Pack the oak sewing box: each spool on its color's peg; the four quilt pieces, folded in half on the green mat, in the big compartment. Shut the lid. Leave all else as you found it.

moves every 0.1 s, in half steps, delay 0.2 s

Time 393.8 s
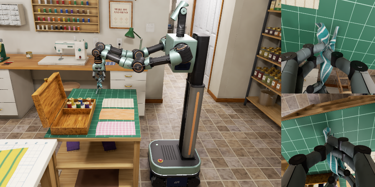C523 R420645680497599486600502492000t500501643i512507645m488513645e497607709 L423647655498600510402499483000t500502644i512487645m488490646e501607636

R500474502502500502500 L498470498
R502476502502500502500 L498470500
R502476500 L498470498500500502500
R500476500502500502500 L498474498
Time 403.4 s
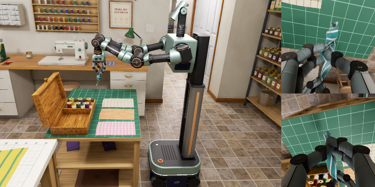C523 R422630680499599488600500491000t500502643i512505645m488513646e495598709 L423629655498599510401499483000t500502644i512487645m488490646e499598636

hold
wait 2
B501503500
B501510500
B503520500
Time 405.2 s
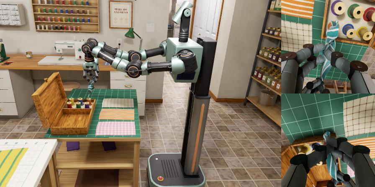C523 R417629623499599488600500491000t500502643i512505645m488513646e490598652 L418629598498599510401499483000t500502644i512487645m488490646e494598578

B509567500
B509562500
B508556500
B507551500
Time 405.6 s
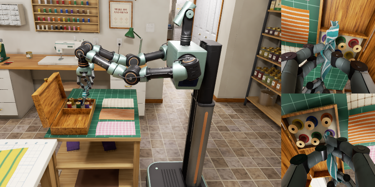C523 R414629593499599488600500491000t500502643i512505645m488513646e487598622 L416629568498599510401499483000t500502644i512487645m488490646e491598548

B506544500
B505537500
B504529500
B503520500
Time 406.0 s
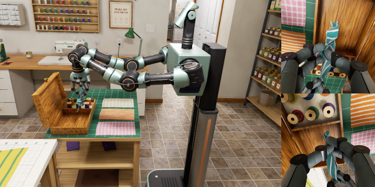C523 R412629571499599488600500491000t500502643i512505645m488513646e485598600 L414629546498599510401499483000t500502644i512487645m488490646e490598526

B502511500
hold
hold
hold
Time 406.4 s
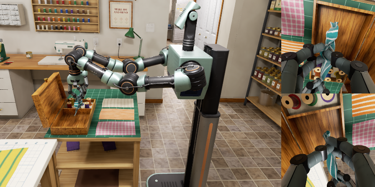C523 R412629561499599489600500491000t500502643i512505645m488513646e485598590 L413629536498599510401499483000t500502644i512487645m488490646e489598517

hold
hold
hold
R504502500 L504500500
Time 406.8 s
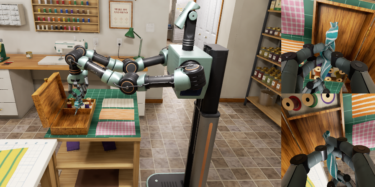C523 R412629563499599488600500491000t500502643i512505645m488513646e485598590 L413629537498599510401499483000t500502644i512487645m488490646e489598517

R506504502 L506504502
R508508502 L508508502
R508508502500500498500 L508510500500500498500
R508510500 L508510498
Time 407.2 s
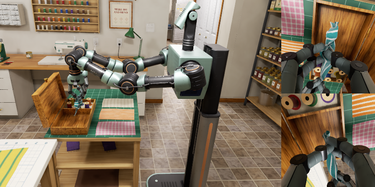C523 R412630562499599488600500491000t500502643i512505645m488513646e485599590 L413630537498599510401499483000t500502644i512487645m488490646e489599517

R506508500 L506510498
R508510500 L506510500
R508508502500500498500 L508508500500500498500
R506508502 L508508500
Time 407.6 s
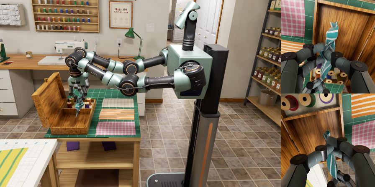C523 R412632562500599488600499491000t500502643i512505645m488513646e485600590 L414632537499599510401500483000t500502644i512487645m488490646e489601517

R506508502 L506508498
R508510500 L506510500
R508508500 L508510500500500498500
R506508500500500498500 L508510500
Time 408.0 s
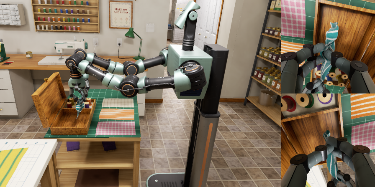C523 R413634562501599488600498491000t500502643i512505645m488513646e486602590 L415634537500599510401501483000t500502644i512487645m488490646e490602517

R506508500 L506508498
R506508500 L506508498
R508510500 L506508500
R508508500500500498500 L508510500500500498500
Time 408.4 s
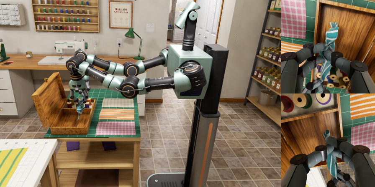C523 R414637562502599488600497491000t500502643i512505645m488513646e486603590 L416637537501599510401503483000t500502644i512487645m488490646e490603517

R508510500 L508510500
R506508502 L506510500500500498500
R506510500 L506508500
R506508500500500498500 L508508500
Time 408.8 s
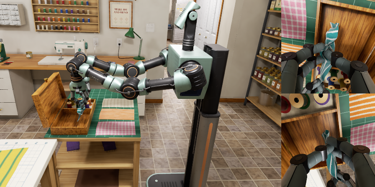C523 R415639562503599488600496491000t500502643i512505645m488513646e487605590 L416639537502599510401503483000t500502644i512487645m488490646e491605517

R508508500 L508508498
R508508502 L506510500500500498500
R508510500 L506510500
R506508500 L506508500
